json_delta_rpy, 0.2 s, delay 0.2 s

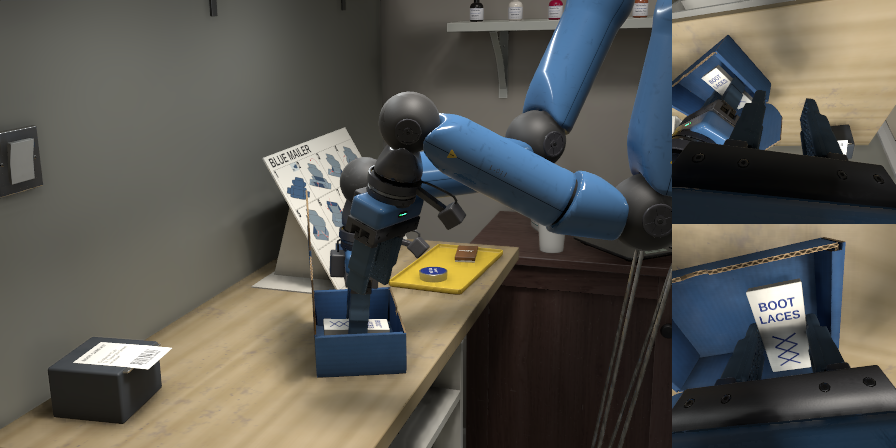R 514 44 64, 8 1 -100, -13 99 0, 47. L 485 195 188, 25 -18 -95, 58 81 0, 40. Base. Camera 426 1293 541, 9 -97 -25, -100 -8 -3

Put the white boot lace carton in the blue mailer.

{"right": {"position": {"x": 0.0, "y": 0.1, "z": -11.1}, "rotation": {"roll": 0.1, "pitch": 0.3, "yaw": 0.0}, "grip": 0.47}}
